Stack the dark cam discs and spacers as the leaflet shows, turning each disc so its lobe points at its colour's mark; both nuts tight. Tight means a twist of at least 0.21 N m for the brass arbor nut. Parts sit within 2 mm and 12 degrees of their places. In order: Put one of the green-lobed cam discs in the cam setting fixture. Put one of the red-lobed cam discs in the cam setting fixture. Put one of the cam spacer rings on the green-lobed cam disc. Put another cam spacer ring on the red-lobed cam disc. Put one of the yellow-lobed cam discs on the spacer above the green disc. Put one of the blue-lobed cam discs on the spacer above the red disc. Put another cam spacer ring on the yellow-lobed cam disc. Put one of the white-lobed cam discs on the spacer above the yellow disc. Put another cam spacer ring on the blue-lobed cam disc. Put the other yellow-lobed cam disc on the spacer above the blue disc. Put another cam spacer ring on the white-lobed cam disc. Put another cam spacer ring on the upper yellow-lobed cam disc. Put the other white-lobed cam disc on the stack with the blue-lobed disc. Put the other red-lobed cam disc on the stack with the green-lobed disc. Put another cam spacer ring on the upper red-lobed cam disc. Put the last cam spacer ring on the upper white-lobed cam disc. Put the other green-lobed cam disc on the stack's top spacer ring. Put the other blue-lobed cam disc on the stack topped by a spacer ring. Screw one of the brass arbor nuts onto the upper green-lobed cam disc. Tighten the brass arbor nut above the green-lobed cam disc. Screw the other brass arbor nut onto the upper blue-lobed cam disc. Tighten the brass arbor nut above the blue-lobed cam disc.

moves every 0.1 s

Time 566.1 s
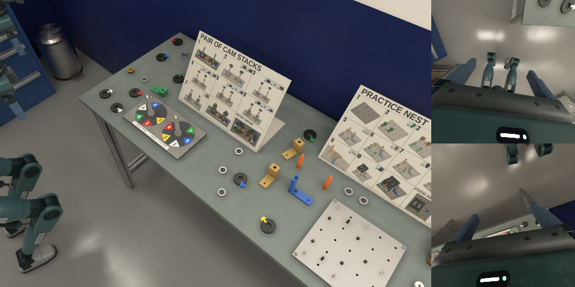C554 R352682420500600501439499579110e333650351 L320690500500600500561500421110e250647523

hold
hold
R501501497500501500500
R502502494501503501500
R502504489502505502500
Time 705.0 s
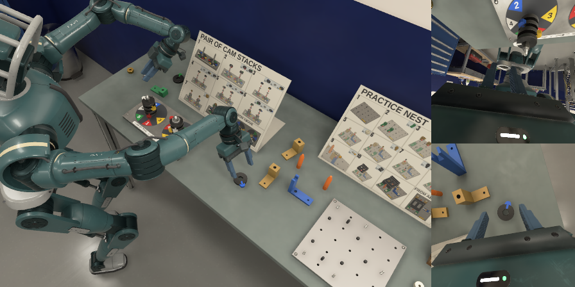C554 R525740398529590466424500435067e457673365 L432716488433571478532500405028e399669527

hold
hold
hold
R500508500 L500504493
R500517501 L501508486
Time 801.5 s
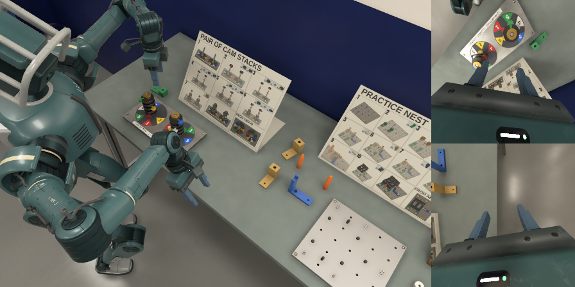C554 R491720364539590478451500413060e437656311 L450702471500600500508500600060e418670535

done
